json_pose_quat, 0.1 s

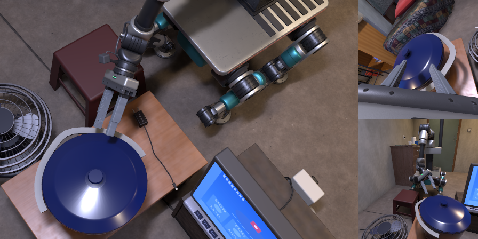R 717 130 503, 72 48 -49, 2 -73 -68, 70. Camera 1047 581 1892, -35 -23 -91, -78 61 15
{"arm": {"position": [0.717, 0.130, 0.503], "rotation": [0.342, -0.853, 0.137, -0.369], "gripper": 0.070}}

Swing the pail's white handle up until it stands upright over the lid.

{"arm": {"position": [0.698, 0.102, 0.489], "rotation": [0.423, -0.812, 0.232, -0.330]}}
